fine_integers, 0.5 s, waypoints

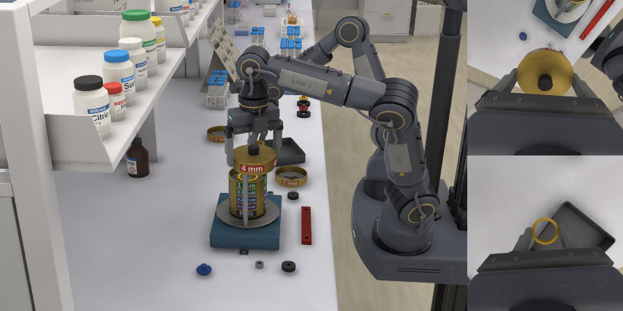R 489 -367 69, 25 -14 -96, -48 -88 0, 54. L 454 304 330, 0 0 -100, -89 -46 0, 106. Base. Camera 366 1584 937, 10 -90 -43, -99 -10 -1
48858,-36666,6867,29417,-7474,4368,5447,45438,30410,32975,26789,-16384,-48,10604,0,0,0

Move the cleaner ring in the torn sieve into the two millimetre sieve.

61249,-52286,6771,29415,-7478,4362,4295,45453,30354,33054,26790,-16383,-43,9200,-6,-10,-1
